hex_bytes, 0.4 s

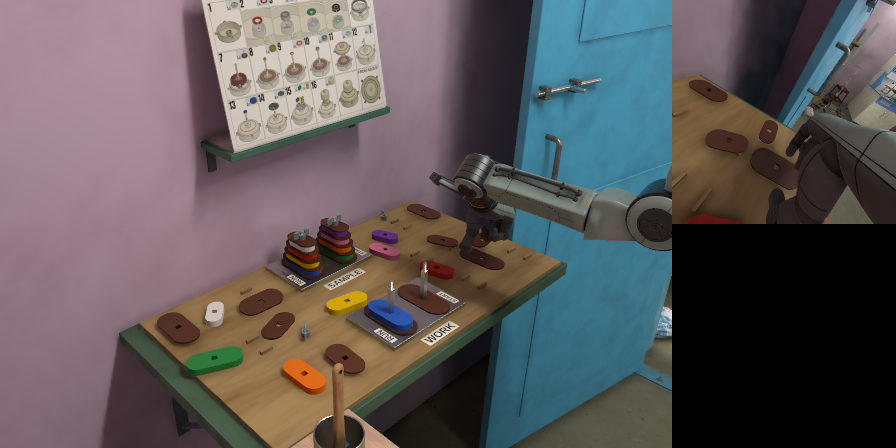R 314 711 1251, -12 99 11, 72 2 69, 36, tips 20 18 136, 20 94 138, 8 52 90, -13 48 80. Base. Camera 777, -1 46 89, 100 2 0

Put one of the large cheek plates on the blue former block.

7F795B8CD7F47DB7FBAF0800800800800800800800800800800800800800800800
